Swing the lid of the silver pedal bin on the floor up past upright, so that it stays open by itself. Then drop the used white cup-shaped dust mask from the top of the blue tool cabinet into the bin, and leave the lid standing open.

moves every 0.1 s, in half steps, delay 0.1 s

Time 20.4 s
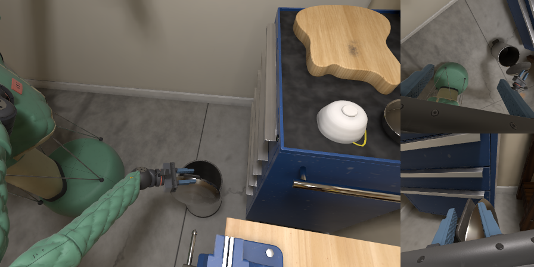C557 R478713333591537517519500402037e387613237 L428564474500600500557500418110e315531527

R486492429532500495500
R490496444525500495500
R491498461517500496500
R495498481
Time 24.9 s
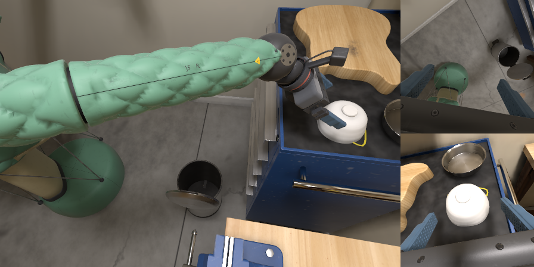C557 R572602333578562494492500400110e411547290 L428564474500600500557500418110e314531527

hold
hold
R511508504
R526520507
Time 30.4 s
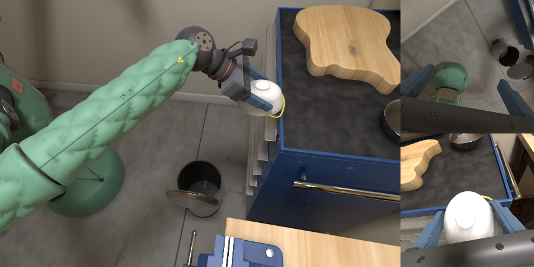C557 R532603344579561494492500400079e399572257 L428564474500600500557500418110e314531527

R396552518500500510500
R407564516499500511500
R415576516499500511500
R425588512500500513500
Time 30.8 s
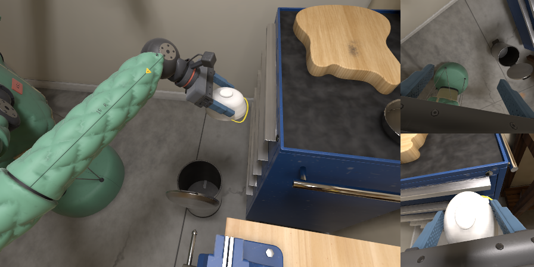C557 R511614349576565495493500400079e395581249 L428564474500600500557500418110e315531527

R435596509501500514500
R447602507501500514500
R454608507500500516500
R465608505500500516500
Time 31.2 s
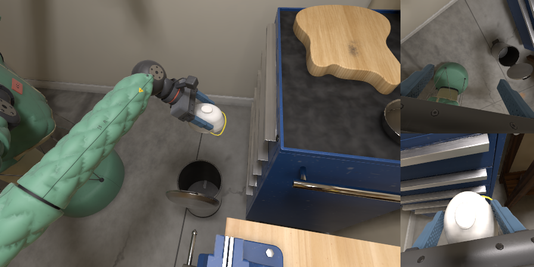C557 R498634351569572495493500400079e394588246 L428564474500600500557500418110e315531527

R473610504500500516500
R478614502501500514500e527566501
R483610501501500514500e527574501
R483610501501500514500e528574506
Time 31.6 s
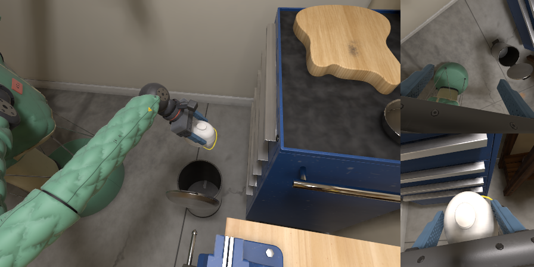C557 R492658352561579495493500400079e397595246 L428564474500600500557500418110e315531527

R483610501501500514500e526584507
R483610501502500512500
R483610501500500510500
R486610501500500510500
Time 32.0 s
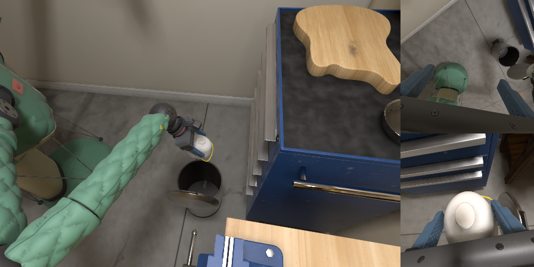C557 R489682353553585496493500400079e401608246 L428564474500600500557500418110e315531527

R484614503500500510500
R486612501
R487610500500500503500
R488608502
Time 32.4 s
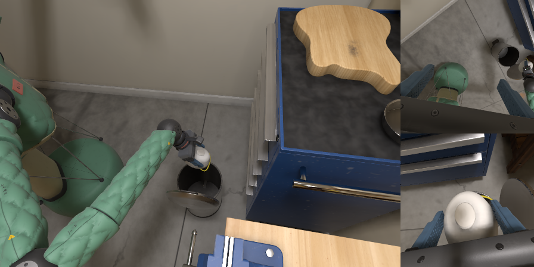C557 R487706353548588496493500400079e403627247 L428564474500600500557500418110e315531527

R488606502
R492608499
R493608501
R496610501
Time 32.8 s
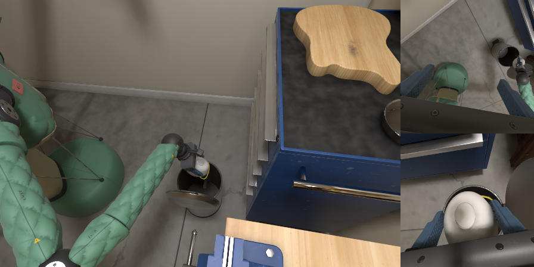C557 R485730353547588496493500400079e402647248 L428564474500600500557500418110e315531527

R496606501
R497596500
R497586500e482582522
R499566498e482568520
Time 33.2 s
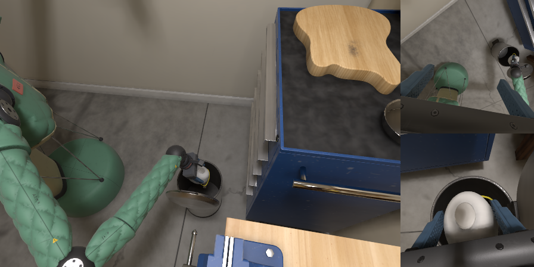C557 R485754353547588496493500400079e399665252 L428564474500600500557500418110e315531527

R497550500
R497526500
hold
R500496500
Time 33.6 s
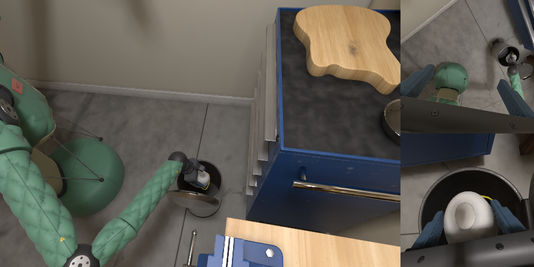C557 R485766353547588496493500400079e396674254 L428564474500600500557500418110e315531527

hold
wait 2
R500496500
R502496499
R502496499
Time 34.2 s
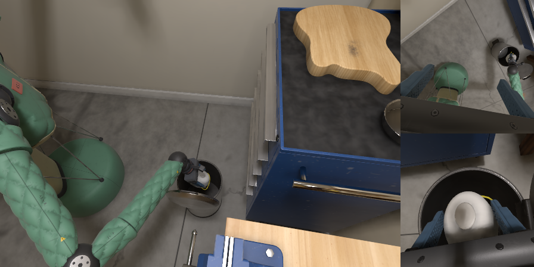C557 R485766353547588496493500400079e396675254 L428564474500600500557500418110e315531527

R502496499
hold
hold
R498496501500500500531
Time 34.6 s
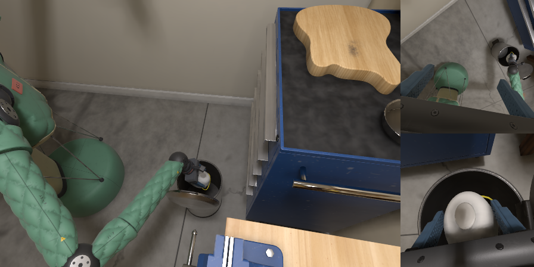C557 R485766353547588496493500400079e396675254 L428564474500600500557500418110e315531527

hold
hold
hold
R497492500
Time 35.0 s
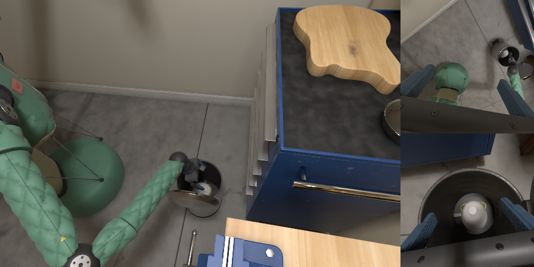C557 R485766353547588496493500400110e396675254 L428564474500600500557500418110e315531527

R494478499
R487460500
R478436502
R471418506
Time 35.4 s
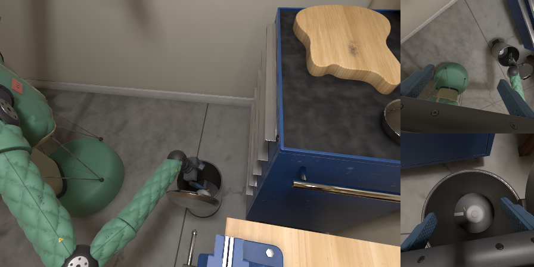C557 R484761353547588496493500400110e397672253 L428564474500600500557500418110e315531527

R460410512
R453414518
R443416526
R437422531
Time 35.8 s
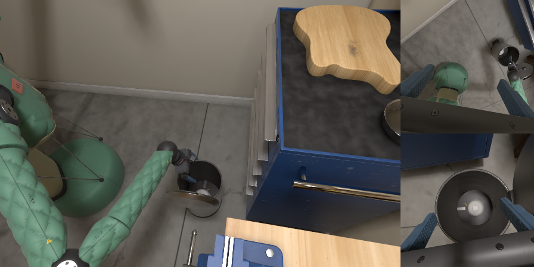C557 R475743356547588496493500400110e399657249 L428564474500600500557500418110e315531527

R434436533
R438444535
R452460526e499520506
R467472519e498524504
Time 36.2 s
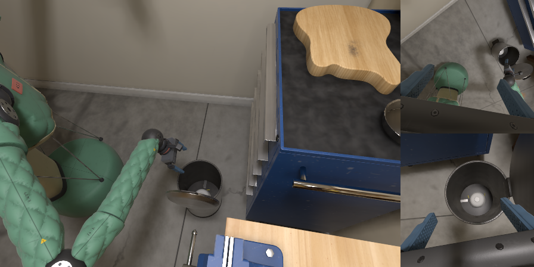C557 R462730363547588496493500400110e401651248 L428564474500600500557500418110e315531527

R484486508
hold
hold
hold
hold
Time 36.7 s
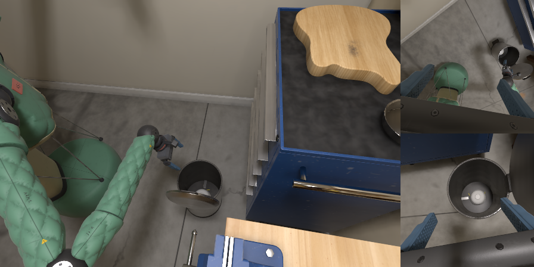C557 R460728365547588496493500400110e400652249 L428564474500600500557500418110e315531527

R497498500
R496498501
hold
hold
hold
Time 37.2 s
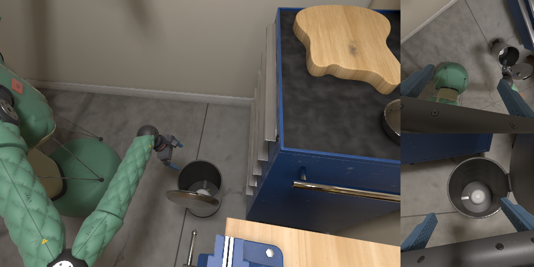C557 R459728365547588496493500400110e400653249 L428564474500600500557500418110e315531527

hold
hold
hold
hold
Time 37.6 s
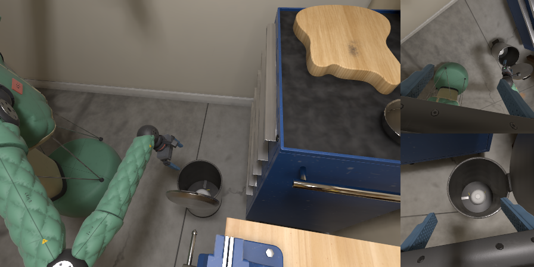C557 R459728365547588496493500400110e400653249 L428564474500600500557500418110e315531527

hold
hold
hold
hold
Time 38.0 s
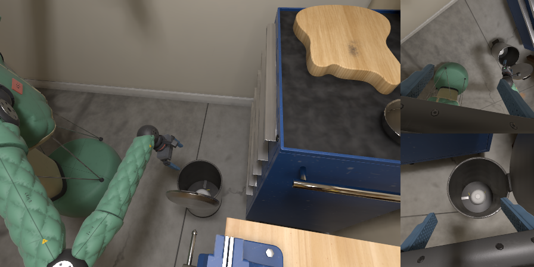C557 R459728365547588496493500400110e400653249 L428564474500600500557500418110e315531527

done
